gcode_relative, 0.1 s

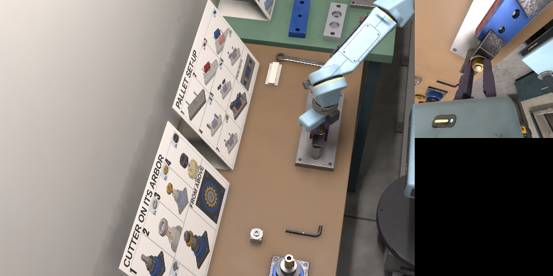R 455 210 110, 1 -1 -100, -64 -77 0, 18. Base. Camera 419 1350 1617, 19 -56 -81, -97 -22 -7

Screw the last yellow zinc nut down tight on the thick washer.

G91 G1 X-0.6 Y1.9 Z0.0 A0.0 B0.0 C-10.4 S0.0
